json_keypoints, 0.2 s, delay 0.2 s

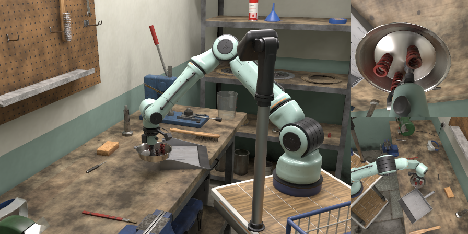R 674 351 88, -1 0 -100, -68 73 0, 0. Camera -756 797 789, 88 -34 -34, -37 -93 -2
{"arm": {"points": [675.1, 350.9, 208.3, 681.3, 343.2, 88.3, 667.7, 357.9, 88.3]}}

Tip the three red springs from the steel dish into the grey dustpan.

{"arm": {"points": [700.0, 266.3, 211.2, 707.9, 261.1, 91.1, 690.7, 271.2, 91.2]}}
